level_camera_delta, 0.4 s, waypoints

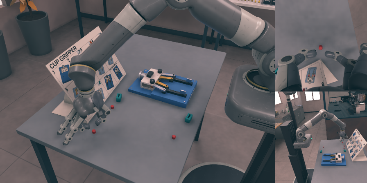R -182 710 680, 1 100 0, -84 1 -55, 23, tips 0 -26 157, 30 122 159, 0 21 158, -30 124 158. Base. Camera 750, 0 61 79, 100 0 0

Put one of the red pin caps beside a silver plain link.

R500530500500500500495t500502500i500502499m500498500r500500499
